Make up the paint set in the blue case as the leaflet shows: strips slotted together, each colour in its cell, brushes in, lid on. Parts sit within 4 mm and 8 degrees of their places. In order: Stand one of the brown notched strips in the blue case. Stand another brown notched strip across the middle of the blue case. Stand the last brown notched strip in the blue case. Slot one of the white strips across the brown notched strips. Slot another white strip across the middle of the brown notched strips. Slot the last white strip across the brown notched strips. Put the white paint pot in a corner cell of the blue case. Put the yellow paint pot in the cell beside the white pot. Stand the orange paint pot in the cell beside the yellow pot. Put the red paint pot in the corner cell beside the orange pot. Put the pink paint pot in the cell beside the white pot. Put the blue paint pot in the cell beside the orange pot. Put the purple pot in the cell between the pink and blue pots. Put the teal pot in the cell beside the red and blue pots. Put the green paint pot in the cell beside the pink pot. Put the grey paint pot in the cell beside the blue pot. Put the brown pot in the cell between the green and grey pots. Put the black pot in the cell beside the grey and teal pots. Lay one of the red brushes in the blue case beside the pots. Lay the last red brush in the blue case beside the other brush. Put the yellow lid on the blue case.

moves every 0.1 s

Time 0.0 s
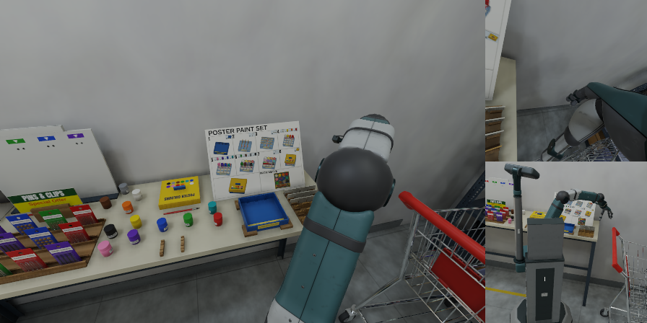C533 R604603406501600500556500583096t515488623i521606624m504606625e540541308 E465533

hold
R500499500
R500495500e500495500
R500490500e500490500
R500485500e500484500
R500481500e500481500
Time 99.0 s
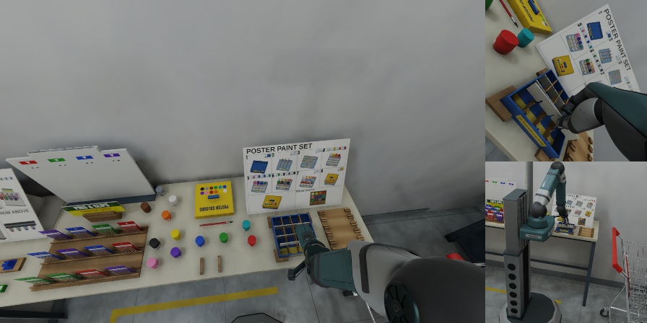C551 R556683308528595511484494599000t516542624i522554625m504554625e545549250 E583552

R499507500
R498505500
R497503499
R497503499
R499505499
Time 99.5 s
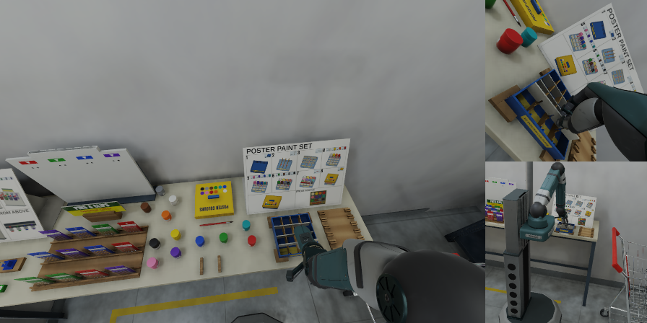C551 R555686308527596511484493598000t516542624i522554625m504554625e545551253 E583552

R500507500
R501508500
R501508500
R501508500
R500509500
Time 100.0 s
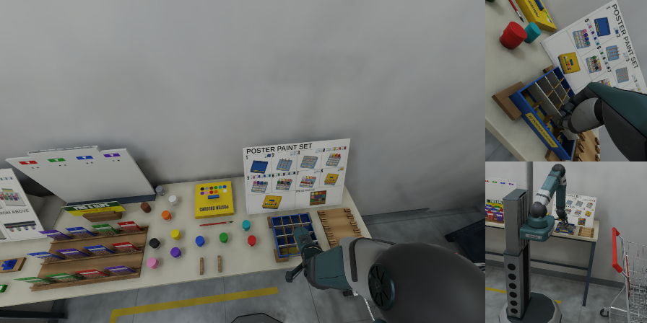C551 R555690308528596511484494599000t516542624i522554625m504554625e545554255 E583552

R500509500
R500506500
hold
hold
hold
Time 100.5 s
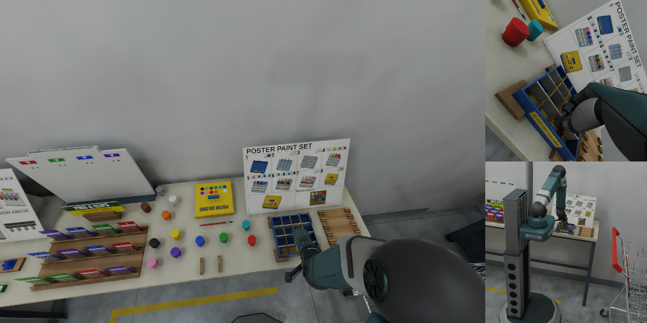C551 R555692308527596511484494599000t516542624i521554625m504554625e546556257 E583552

Rt501510497i499494498m500496498
Rt500499500i500499500m500499500
Rt500498500i500502500m500502500
Rt500496500i500504500m500504500
Rt500494500i500507500m500507500
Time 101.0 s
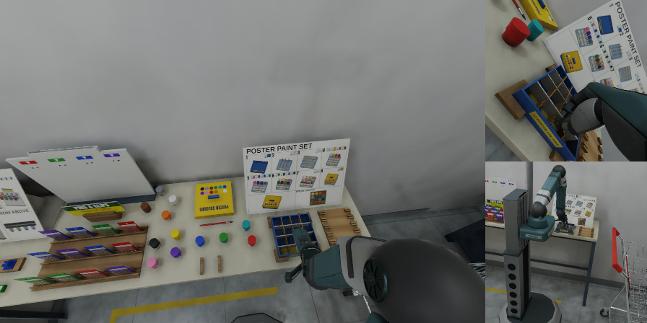C551 R555692308528596511484494599004t516538625i521556625m504557625e545556257 E583552

Rt500494500i500507500m500504500
Ri500507500m500502500
Rt499499500i500505500
R500496500
R500489500
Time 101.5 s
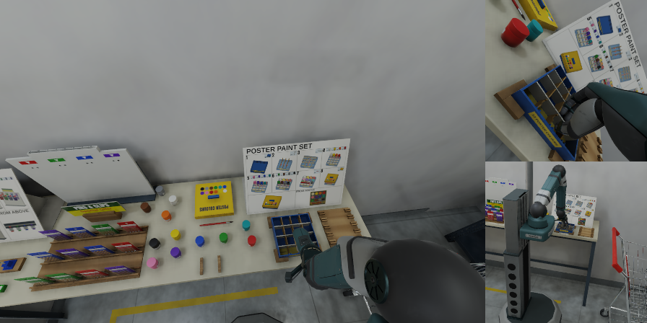C551 R555691308528596511484494599014t515534625i521565625m504560625e545556257 E583552

R500484500i500499501
R500483500i500496501
R500487500i500496500
hold
hold
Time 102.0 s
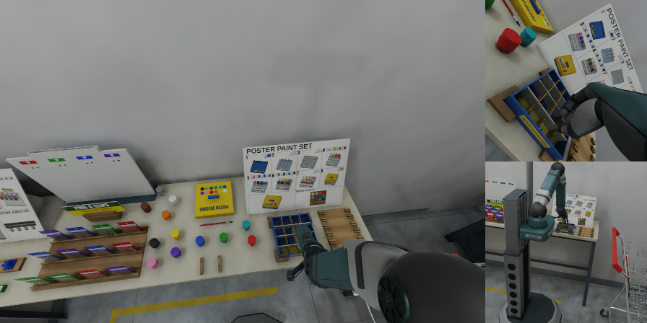C551 R555685308528596511484494599012t515534625i521561625m504560625e545551252 E583552

Ri500499500
hold
Rt500498500i500502501
Rt500489502i499513503m500493494
Rt500473502i497529502m501482476
Rt500464500i496537498m502483460
Rt500466496i495530495m502493461
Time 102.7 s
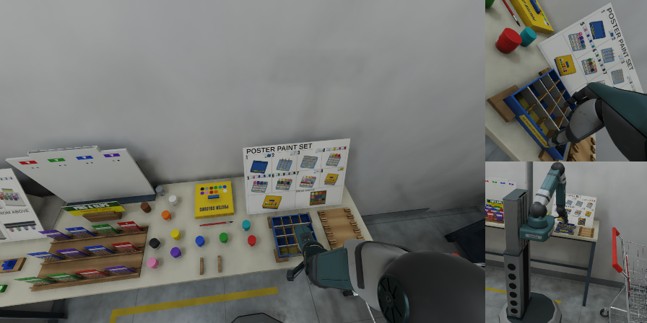C551 R555685308528596511484494599050t515503626i518595627m506541591e545551252 E583552

Rm501500477
hold
Rm500501496
Ri500501500
hold
hold
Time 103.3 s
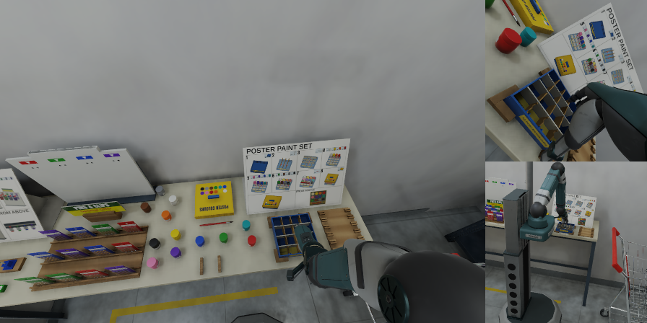C551 R555685308528596511484494599072t515488623i515606623m506544574e545551252 E583552

R494494504500499501500t500514502i500488502
R486490509500498502500t501517502
R474489517499496502500t500515501i500487501
R466492523498495503500t500511500i500489500
R461494526498494503500t500511500i500489500
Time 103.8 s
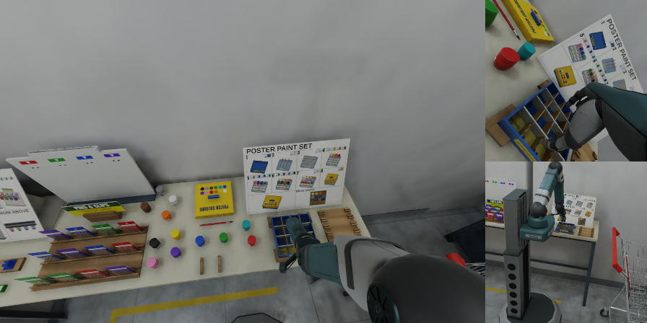C551 R546682315524596511479494598045t515506625i515589626m506544574e540549251 E583552

R462496525498495503500t500513500i500490500
R469497520498496503500i500489500
R477498514499497502500t500506499i500493499m500500499
R487499506t500501500i500496500m499500500
Rt500505499i500492499m500500499
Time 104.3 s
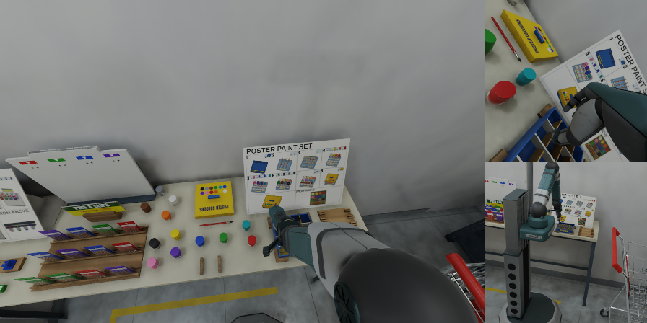C551 R533680324520598509473496596025t515519624i515575625m506544574e534550253 E583552

R499500500t501516497i502481496m500500497
Rt500505499i500495499m501500500
Rt500495501i499508501m500500502 B499500500
Rm500500502 B494500500
Rt500494501 B484500500
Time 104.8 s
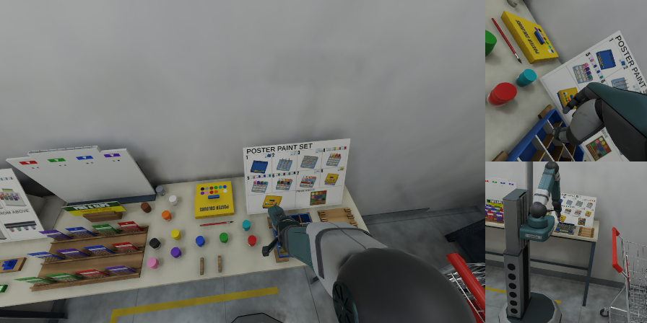C551 R532681324520598510473496596021t515522624i515573625m506544574e533550253 E583552

B472500500
B461500500
B451500500
B443500500
B436500500
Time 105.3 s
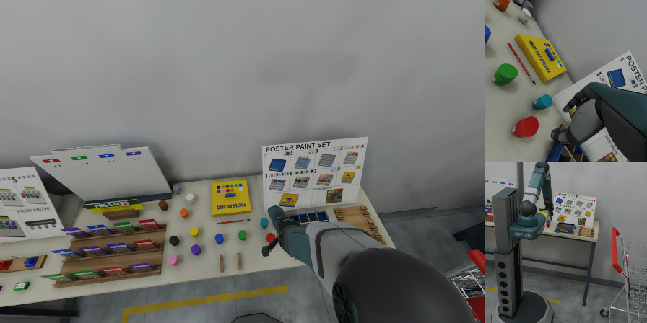C551 R532681324520598510473496596024t515520624i515574625m506544574e533550253 E583552

B432500500
B430500500
B431500500
B433500500
B437500500
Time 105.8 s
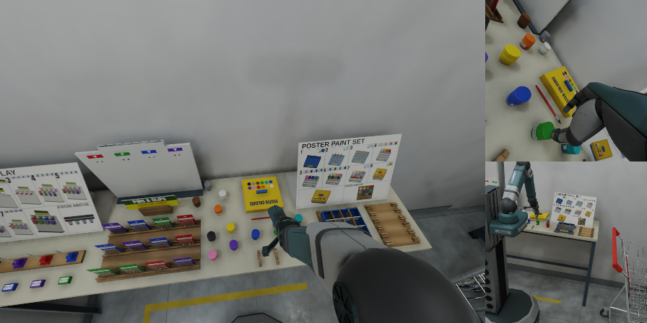C551 R532680324520598510473496596024t515520624i515574625m506544574e534550253 E583552

B444500500
B452500500
B462500500
B474500500
B486500500
